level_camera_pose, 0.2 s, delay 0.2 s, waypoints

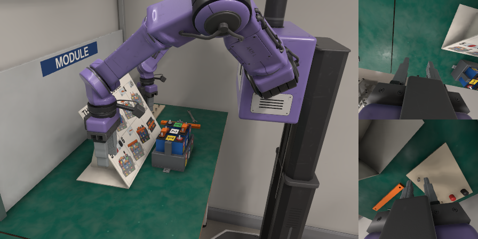R -137 564 1279, 0 100 0, -72 0 69, 29. L -177 422 640, 0 100 0, 18 0 98, 46. Base. Camera 1435, 1 44 90, 100 -3 0
R466641570500600500428500569029 L456606410500600500518500598046 B500500500

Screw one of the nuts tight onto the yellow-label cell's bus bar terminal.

R466643570500600500428500569023 L456606410500600500519500598046 B500500501
